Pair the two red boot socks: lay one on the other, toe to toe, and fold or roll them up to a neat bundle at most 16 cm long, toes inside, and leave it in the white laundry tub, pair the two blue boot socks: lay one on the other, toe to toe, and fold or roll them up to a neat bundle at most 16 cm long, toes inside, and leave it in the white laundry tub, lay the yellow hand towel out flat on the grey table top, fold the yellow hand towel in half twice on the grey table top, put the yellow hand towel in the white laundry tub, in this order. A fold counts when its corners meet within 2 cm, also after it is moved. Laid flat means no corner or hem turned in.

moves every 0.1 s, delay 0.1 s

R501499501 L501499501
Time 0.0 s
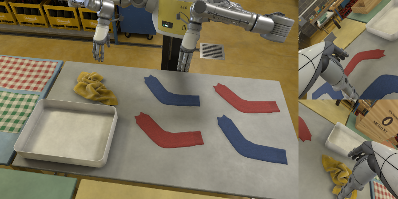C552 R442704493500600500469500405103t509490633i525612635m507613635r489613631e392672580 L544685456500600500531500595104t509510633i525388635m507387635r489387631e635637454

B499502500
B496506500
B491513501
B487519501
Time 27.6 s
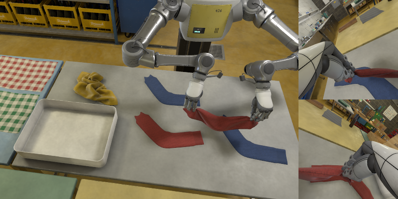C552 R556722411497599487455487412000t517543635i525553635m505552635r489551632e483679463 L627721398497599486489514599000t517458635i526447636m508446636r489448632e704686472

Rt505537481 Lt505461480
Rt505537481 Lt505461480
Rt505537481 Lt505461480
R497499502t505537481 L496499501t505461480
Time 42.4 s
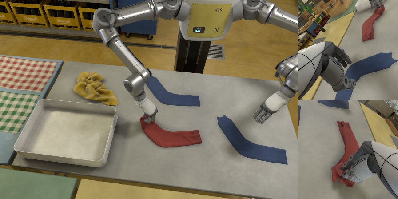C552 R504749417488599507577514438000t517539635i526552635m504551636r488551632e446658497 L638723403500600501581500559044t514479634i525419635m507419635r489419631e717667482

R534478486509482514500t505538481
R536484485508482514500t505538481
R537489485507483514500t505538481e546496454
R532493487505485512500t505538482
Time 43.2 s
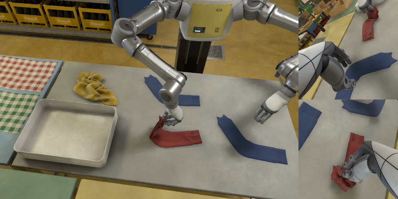C552 R526739407454588512585548477000t517540635i527552635m504551636r488551632e473654468 L638723403499600500581500559044t514479634i525419635m507419635r489419631e717666482

R499500501t505538481
Rt505538481
Rt505538481
Rt505538481
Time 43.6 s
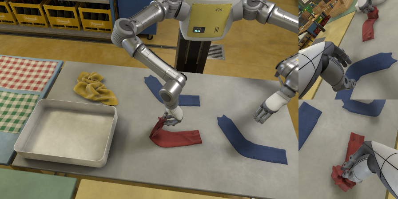C552 R525740407454588512585548477000t517540635i527552635m504551636r488551632e474654468 L638723403499600500581500559044t514479634i525419635m507419635r489419631e717666482

Rt505538481
R506500499500497503500t505538481
R515503495501491508500t505538481
R527508490501486512500t505538481
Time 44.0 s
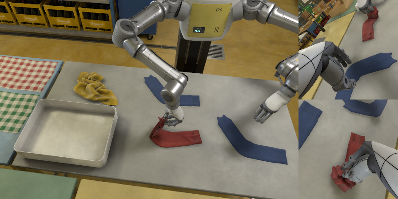C552 R528740406449585510583552482000t517540635i527552635m504551636r488551632e478654465 L638723403500600500581500559044t514479634i525419635m507419635r489419631e717666482

R535512488502483515500t505538481
R537517487501484515500t505538481e559513472
R535521488501486513500t505538481e557516478
R529525490500489509500t505538481e551521482
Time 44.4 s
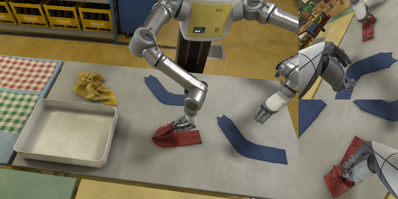C552 R542747400431573499573569501000t517540635i527552635m504551636r488551632e500659454 L638723402499600501581500559044t514479634i525419635m507419635r489419631e717667482

R523526491499492506500t505538481
R518524493499495504500t505538481
R514519495499496503500t505538481
R509511497t505538481
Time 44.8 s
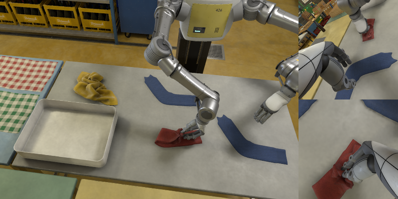C552 R550757396426567492567574507000t517540635i527552635m504551636r488551632e514667451 L638723403499600500581500559044t514479634i525419635m507419635r489419631e717667482

R503504500t505538481
R499500501t505538481
Rt505538481
Rt505538481
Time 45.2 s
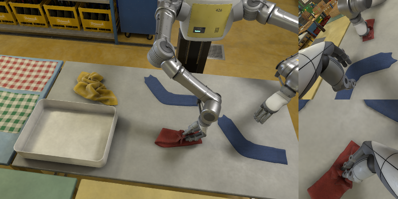C552 R552758395426567491567574507000t517540635i527552635m504551636r488551632e516668451 L638723403499600500581500559044t514479634i525419635m507419635r489419631e718667482

Rt505538481
Rt505538481
R498500501t505538481
Rt505538481
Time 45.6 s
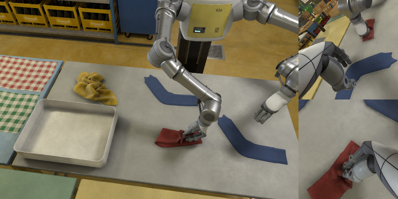C552 R552758395426567491567574507000t517540635i527552635m504551636r488551632e516668451 L638723403499600500581500559044t514479634i525419635m507419635r489419631e718667483

Rt505538481
Rt505538481
Rt505538481
Rt505536483i493482491m501490494
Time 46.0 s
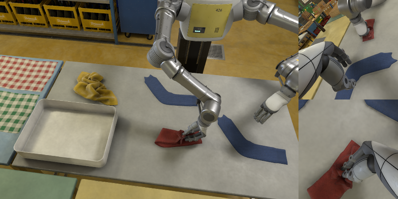C552 R551758395426567491567574507000t517540635i527552635m504551636r488551632e515668451 L638723403499600500581500559044t514479634i525419635m507419635r489419631e718667482

Rt502522491i497496498m502500497r500509501
Rt498495499i499513501m503519501r499524502
Rt496478499i499526500m502527501r500527501
Rt495472500i499525499m501528499r501517499
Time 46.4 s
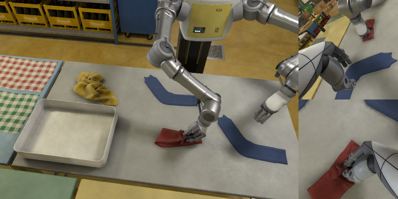C552 R551758395426567491567574507005t517541633i526561636m506563636r488568633e515668451 L638723403499600500581500559044t514479634i525419635m507419635r489419631e718667482

Rt497481500i499519499m500519499r501509498
Rt499494500m500518500r500508498
Ri500507500m500516501r500506499
Rt500501500i500507500m500516501r500503500
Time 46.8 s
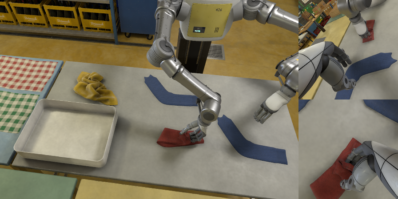C552 R551757395427567491567574507046t513517634i525581635m506578633r489583631e515668451 L638723403499600500581500559044t514479634i525419635m507419635r489419631e717667482

Rm500516502
R500502502m500516502
R502493501i500506501m500517503
R501483500500501500500
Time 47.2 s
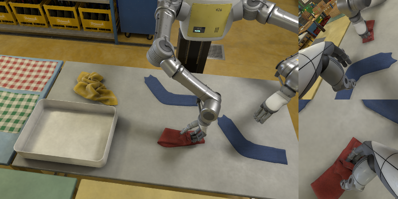C552 R552756395427568491568573507052t513518634i524586635m506586634r489585631e515667451 L638723403499600500581500559044t514479634i525419635m507419635r489419631e717667482

R495472498499504493500
R486465498498508485500i500497500m500501501
R474473499497512478500i500496500m500491500e449487513
R466484500497514474500i500496500m500489499e440497520
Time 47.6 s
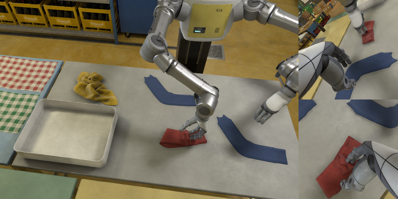C552 R548745394441580496580559497055t513518634i524586636m506593636r489585631e500660454 L638723403499600500581500559044t514479634i525419635m507419635r489419631e718666482

R463491500497515472500m500491499e437505527
R463493500496515472500e441511529
R464493500496515472500e446513532
R465494501497514473500
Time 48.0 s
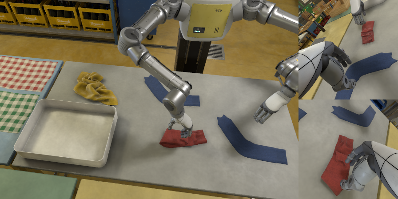C552 R536743394472596500594528479050t513518634i524584636m506584635r489585631e480661463 L638723403499600500581500559044t514479634i525419635m507419635r489419631e718667483

R471495501497512479500
R480497501498508486500
R491498501499504493500
hold
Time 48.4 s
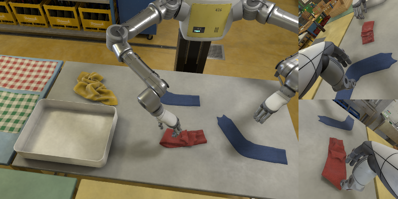C552 R526741394499600499594501465050t513518634i524584636m506584635r489585631e464666475 L638723403500600500581500559044t514479634i525419635m507419635r489419631e718667483

hold
R501499501500500500500
hold
hold
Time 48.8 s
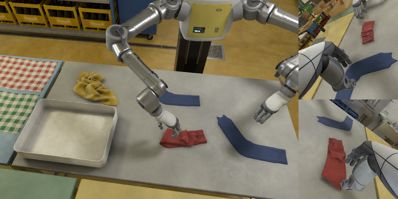C552 R527741394499600499593500464050t513518634i524584636m506584635r489585631e463667476 L638723403499600500581500559044t514479634i525419635m507419635r489419631e717667482

hold
R501499502
hold
hold
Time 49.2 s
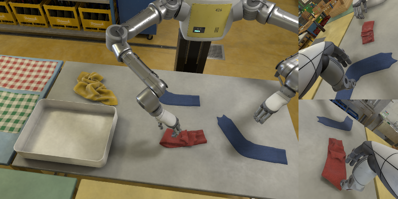C552 R527741394499600499593500464050t513518634i524584636m506584635r489585631e463667476 L638723403499600500581500559044t514479634i525419635m507419635r489419631e717667482

R500500501t500499500i500501500m500501500
R500506502500498498500t500497500i500503500m500503500r500503500
R500512503499496497500
R500519504498495495500r500502500
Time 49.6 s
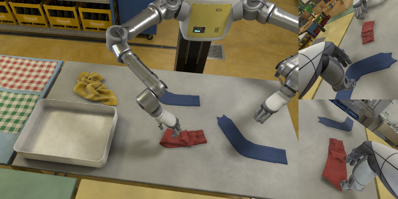C552 R527743394501600499594499466053t513516634i524586636m506586635r489586631e463668476 L638723403499600500581500559044t514479634i525419635m507419635r489419631e717667482

R501523504498493494500
R500526504498493495500
R500525503499495496500e507522497
R500523503499497497500e508518495
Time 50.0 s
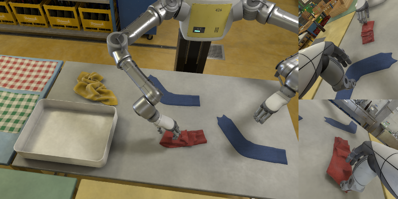C552 R527755395509600497596490476055t513515634i524587636m506587635r489587631e464679476 L638723403500600500581500559044t514479634i525419635m507419635r489419631e717667482

R500520502
R500515501
R501510502
R500504501
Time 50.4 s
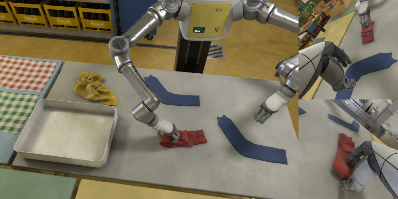C552 R527762395511599497597489477055t513515634i524587636m506587635r489587631e465683476 L638723403500600500581500559044t514479634i525419635m507419635r489419631e718666482

hold
hold
hold
R501501501t501504500i500497500m500497500r500497500
